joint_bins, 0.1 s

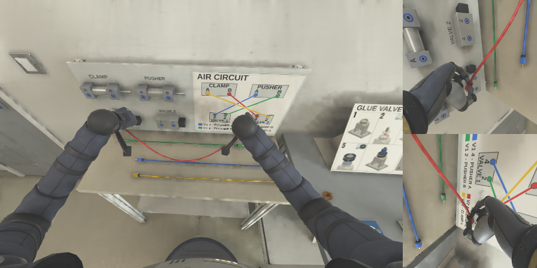R joints 29 18 -37 109 -10 -98 -13, 555 -207 147, 17 -71 -68, 89 41 -22, 3, tips 18 34 106, 19 58 108, 6 45 63, -10 43 56, -22 42 50. L joints 22 40 -21 118 15 -86 -26, 548 334 178, 29 67 -68, -79 57 22, 2, tips 19 -34 106, 18 -58 108, 6 -45 63, -10 -43 56, -22 -42 51. Torso joints 795. Base. Camera 127 1 652, 64 1 -77, 2 -100 0

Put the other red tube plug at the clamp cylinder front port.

129 124 125 130 133 131 123 0 128 128 128 128 128 128 128 128 128 128 128 128 128 128 128 129 135 134 129 148 132 117 0 128 128 128 128 128 128 128 128 128 128 128 128 128 128 128 128 128 128 128
